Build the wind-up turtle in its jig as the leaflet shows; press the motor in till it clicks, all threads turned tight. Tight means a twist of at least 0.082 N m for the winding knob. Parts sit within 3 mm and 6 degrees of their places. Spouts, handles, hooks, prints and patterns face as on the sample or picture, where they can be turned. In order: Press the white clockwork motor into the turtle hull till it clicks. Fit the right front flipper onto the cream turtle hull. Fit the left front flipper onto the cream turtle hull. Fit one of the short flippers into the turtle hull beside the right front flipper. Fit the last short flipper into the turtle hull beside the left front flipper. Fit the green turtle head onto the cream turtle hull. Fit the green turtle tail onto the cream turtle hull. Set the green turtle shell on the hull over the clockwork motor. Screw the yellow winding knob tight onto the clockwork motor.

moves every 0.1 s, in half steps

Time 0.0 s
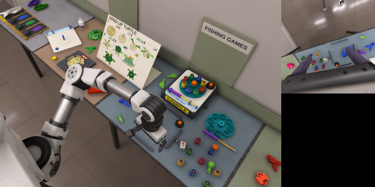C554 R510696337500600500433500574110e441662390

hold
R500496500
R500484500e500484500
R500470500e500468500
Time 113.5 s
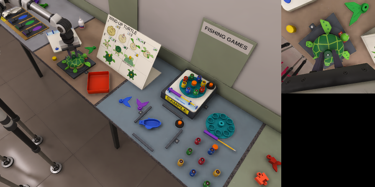C554 R396741499500600500592500540027e316649526

R500518500
R500510500
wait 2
R500502500500500500510
R500502500500500500509
hold
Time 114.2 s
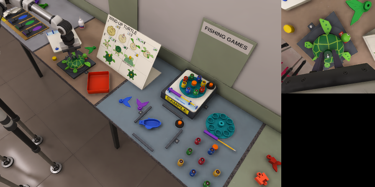C554 R396743499500600500592500540027e317650526

hold
hold
hold
hold
hold
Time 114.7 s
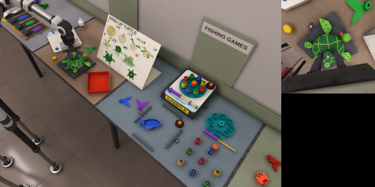C554 R396743499500600500592500540036e317650526

R496484504
R489470509502496500505
R468470526502484500500
R441484544500474500509
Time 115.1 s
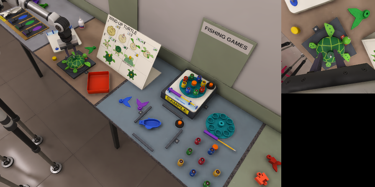C554 R392738502500600501589500546036e313647525

R415498553498466500500
R399508546500460500500
R390514529500456500500
R389518513500458500500
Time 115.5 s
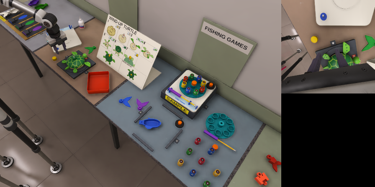C554 R371740510500600500572500569045e292644520

R404526500500466500500
R425532493500474500500
R455536493500484500500
R480532497
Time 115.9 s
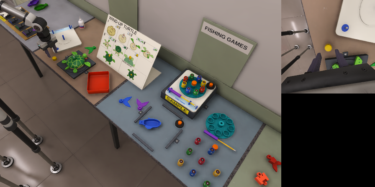C554 R358747510500600500560500580045e278644514

R496520500
hold
hold
hold
R500512504500500500494
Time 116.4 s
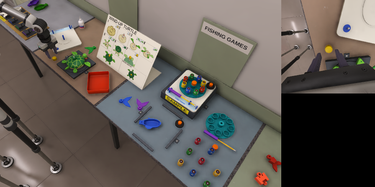C554 R358748510500600500560500580045e278646515

R500526506500500500493
R500532504
R500532502
R500526500
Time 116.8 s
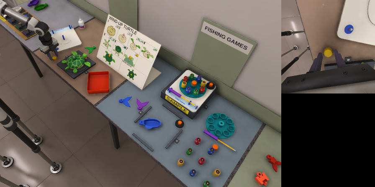C554 R358755511500600500560500580038e279650517

R500522500
R500512500
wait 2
R500500500500500500494
hold
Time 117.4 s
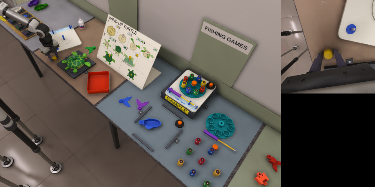C554 R358757511500600500560500580038e280652518

hold
hold
R500500500500500500494
hold
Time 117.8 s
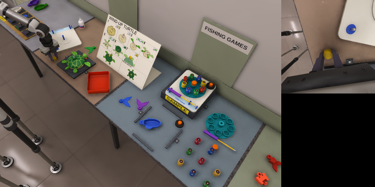C554 R358757511500600500560500580027e280652518

R500500500500500500494
hold
R500500500500500500494
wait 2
R500480500
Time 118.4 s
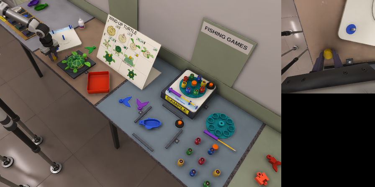C554 R358757511500600500560500580027e280652518

R502456500
R508428498
R524412493500504500500e493472488
R557418482500510500500e525500510
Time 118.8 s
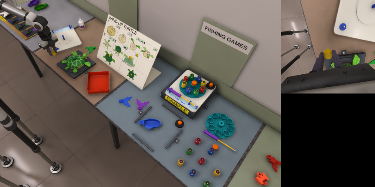C554 R361741510500600501561499579027e278645515

R593434474500514500500e566504532
R614450469500516500500e605498542
R618456467500516500500
R608464469500516500500
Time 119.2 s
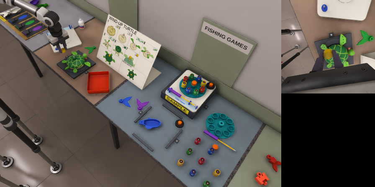C554 R383731503500600501570500572027e296645522

R594472472500514500500
R569480480500510500500
R545488487500508498500
R522494495
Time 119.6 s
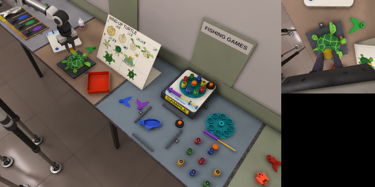C554 R396727499500600501575499566027e312644524

R508498498
hold
hold
R498512500
R498526498
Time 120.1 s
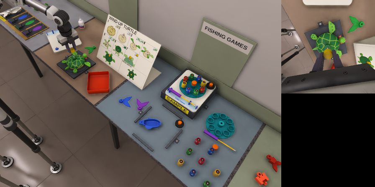C554 R396728499500600501575499566027e313644525

R500534498
R500534498
R500528498
R500522498
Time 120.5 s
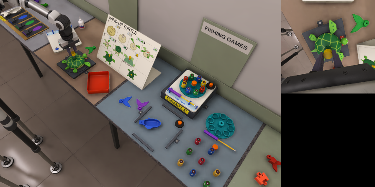C554 R396735499500600501575499566027e314648526

R500516500
R500514500
R500512500
R500510500
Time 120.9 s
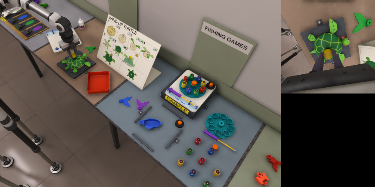C554 R396738498500600500575499566027e315649526

R500506500
hold
hold
R500504500500528500500
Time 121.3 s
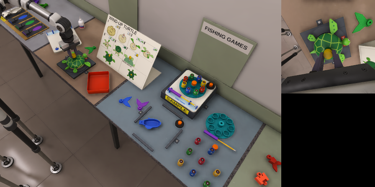C554 R396738498500600500576500566027e315650526

R500504500500558502500
R500506500500586502500
R498506500500600500500
R498506500500610500500e494516502
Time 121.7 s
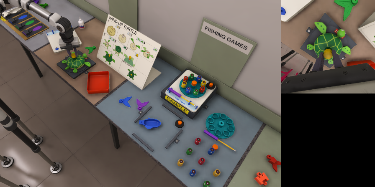C554 R396738498501600500600499510027e315650526

R498504500500612502500
R500504500500612502500
R498506500500612502500
R498506500500612500500
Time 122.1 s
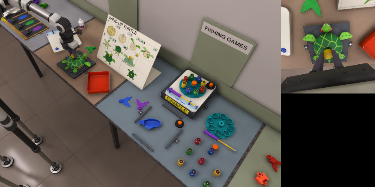C554 R396738498500600501577500436027e314652527

R498506500500612502500
R498504500500612502500
R500504500500612502500
R498506500500612502500
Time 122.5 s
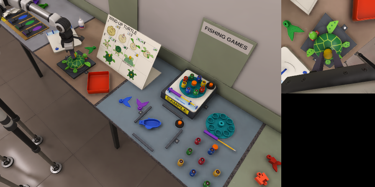C554 R396738499500600500510500401027e314653527

R500504500500612502500e502512502
R498504500500612502500
R500504500500612502500
R500504500500612502500
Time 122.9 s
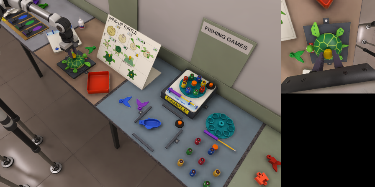C554 R396738499500600500437500422027e313655527

R500504500500612502500
R500504500500612500500
R500504500500612500500
R500504500500612502500
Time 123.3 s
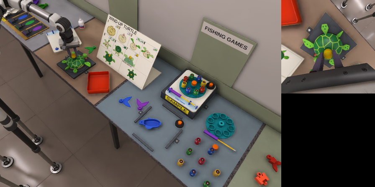C554 R396738499500600500401501490027e313656527

R500504500500612502500
R500504500500612502500
R500504500500612500500
R500504500500612500500
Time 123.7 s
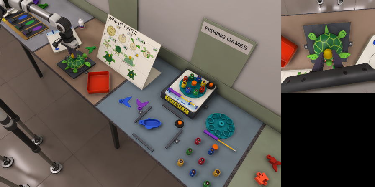C554 R396738499501600500422501563027e313656527

R500504500500612502500
R500504500500612502500
R500504500500608500500
R500504500500596500500e498510502
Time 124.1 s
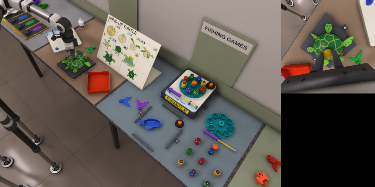C554 R396738499500600500479500598027e313657527

R500504500502578500500
R500504500502546502500
R500504500500518500500
R498504500500504500500
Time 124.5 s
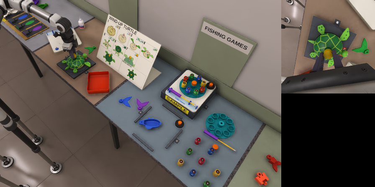C554 R396739499500600500515500599027e313658528

hold
R500504500500500502510
R500504500500500502506
hold
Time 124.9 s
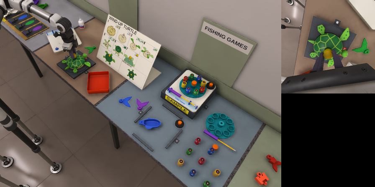C554 R396739499500600500515500599027e313658528

hold
hold
hold
R500500500500496500500
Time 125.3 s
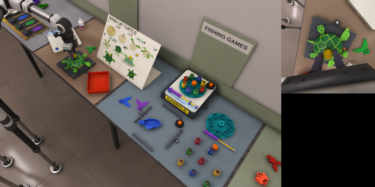C554 R396739499500600500515500599033e314658528

R500500500500472500500
R500500500500442500500
R498500500502414500500
R498500500502396500500
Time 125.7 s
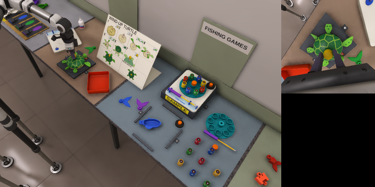C554 R396739499500600500479500598033e314657528

R500500500500388498500
R500498500500386498500
R498498500500386500500
R500500500500386500500
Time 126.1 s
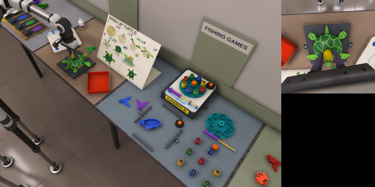C554 R396739499500600500410500544033e313656527

R500500500500386498500e496506500
R500500500500386498500
R500500500500386500500
R500500500500386500500
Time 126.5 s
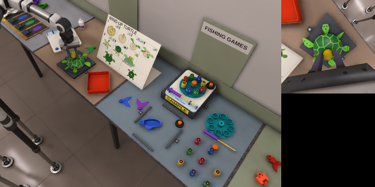C554 R396739499500600500406500466033e313657527

R500500500502386500500
R500500500500386500500
R500500500500386500500
R500500500500386498500
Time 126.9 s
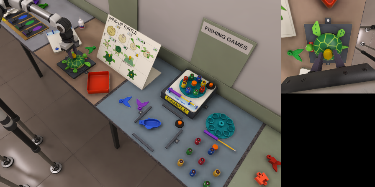C554 R396739499500600500460500408033e314655527

R500500498502386498500
R500500500500386500500
R500500500500386500500
R502500500500386500500
